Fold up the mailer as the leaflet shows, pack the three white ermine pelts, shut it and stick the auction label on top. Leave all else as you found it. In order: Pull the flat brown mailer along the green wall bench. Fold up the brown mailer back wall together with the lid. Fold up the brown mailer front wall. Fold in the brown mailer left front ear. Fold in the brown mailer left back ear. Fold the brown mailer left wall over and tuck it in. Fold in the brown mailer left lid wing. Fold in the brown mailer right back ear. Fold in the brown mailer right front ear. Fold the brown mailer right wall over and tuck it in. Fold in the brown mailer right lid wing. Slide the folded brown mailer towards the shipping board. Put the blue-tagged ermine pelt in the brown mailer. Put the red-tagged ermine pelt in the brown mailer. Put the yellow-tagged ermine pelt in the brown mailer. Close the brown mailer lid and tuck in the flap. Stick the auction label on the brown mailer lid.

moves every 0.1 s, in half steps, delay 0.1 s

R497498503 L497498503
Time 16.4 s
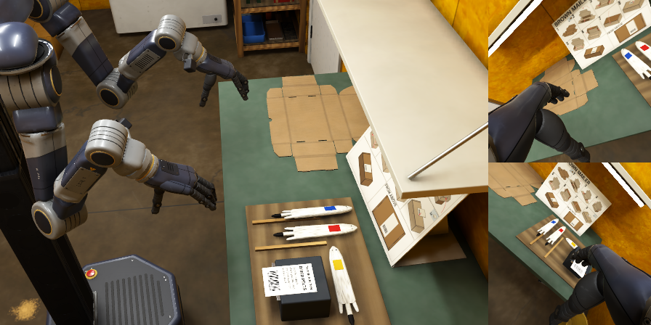C542 R453693431500600500597500523096t515488623i521606624m504606625r487607622l472604602e383701435 L473693527500600500403500478096t515512623i521394624m504394625r487393622l472396602e396694548

B502502501
B507507502
B514513503
R501498507 L501502507 B520519505
B526526508
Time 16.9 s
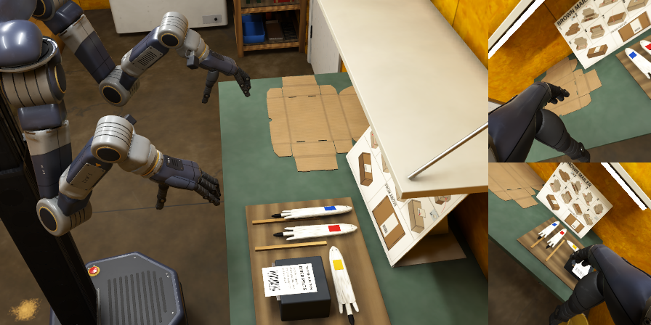C542 R459693440500600500597500524096t515488623i521606624m504606625r487607622l472604602e388701442 L478693536500600500403500476096t515512623i521394624m504394625r487393622l472396602e400694555

B532532509
B538536510
B541540511
B544543513
B546546513
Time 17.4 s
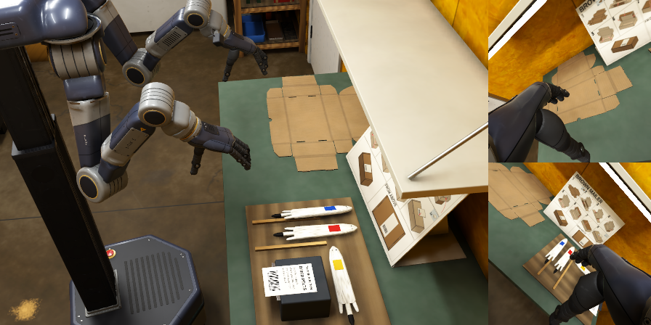C542 R479693471500600500596500528096t515488623i521606624m504606625r487607622l472604602e406701468 L493693568500600500404500472096t515512623i521394624m504394625r487393622l472396602e413694582

B548547513
B549547514
B548547514
B546546513
B544543512
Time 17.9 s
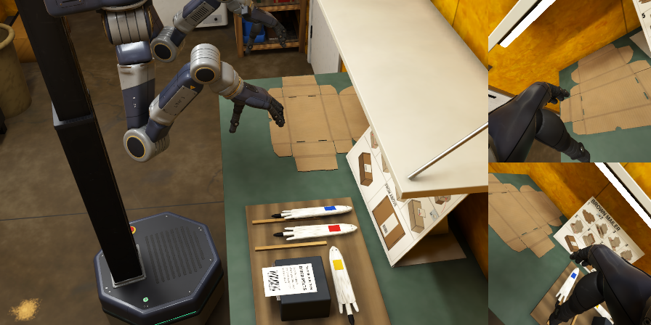C542 R498693506500600500594500533096t515488623i521606624m504606625r487607622l472604602e427701502 L508693604500600500405500468096t515512623i521394624m504394625r487393622l472396602e428694616

B541539511
B537536510
B532531509
B526525508
B520519506
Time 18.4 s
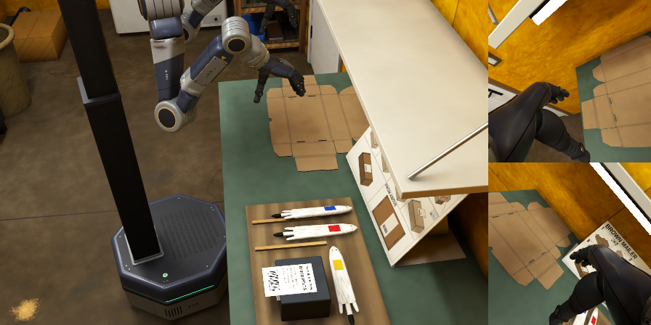C542 R513693536500600500593500536096t515488623i521606624m504606625r487607622l472604602e441701528 L518693634500600500407500464096t515512623i521394624m504394625r487393622l472396602e438694642

B514513504
B507507502
hold
hold
R497500497
